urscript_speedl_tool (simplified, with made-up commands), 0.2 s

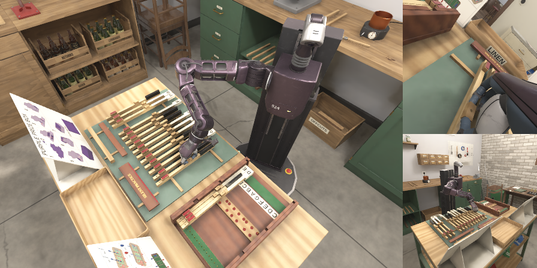R -50 930 585, 0 100 0, -76 0 -65, 12, tips 14 21 91, 15 55 92, 6 36 63, -8 33 56, -18 33 50. Base. Camera 967, 0 78 62, 100 0 0

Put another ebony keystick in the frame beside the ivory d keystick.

speedl(in_tool([0.000, 0.000, 0.000, 0.00, 0.00, 0.00]), a=5)
rq_move(255)
set_thumb([-0.001, 0.008, -0.008])
set_index([0.004, -0.010, -0.007])
set_middle([0.000, 0.000, -0.013])
set_ring([0.000, 0.000, -0.010])
set_little([-0.001, 0.000, -0.010])
set_base([0.000, 0.000, 0.00])
